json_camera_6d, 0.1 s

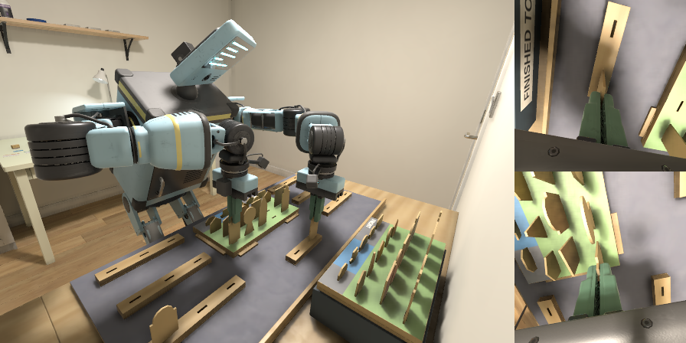R -58 116 634, -3 93 36, 76 26 -60, 2. L 156 119 668, -3 93 36, -76 -26 60, 3. Base. Camera 444, 3 -93 -36
{"right": {"position": [-0.058, 0.116, 0.634], "rotation": [0.651, -0.254, 0.715, 0.758, 0.256, -0.600], "gripper": 0.002}, "left": {"position": [0.156, 0.119, 0.668], "rotation": [-0.652, 0.254, -0.715, -0.758, -0.257, 0.600], "gripper": 0.003}, "base": [0.000, 0.000, 0.000]}

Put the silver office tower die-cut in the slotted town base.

{"right": {"position": [-0.058, 0.120, 0.636], "rotation": [0.652, -0.255, 0.715, 0.758, 0.256, -0.600], "gripper": 0.000}, "left": {"position": [0.156, 0.120, 0.668], "rotation": [-0.651, 0.256, -0.715, -0.758, -0.255, 0.600], "gripper": 0.000}, "base": [0.000, 0.000, 0.000]}
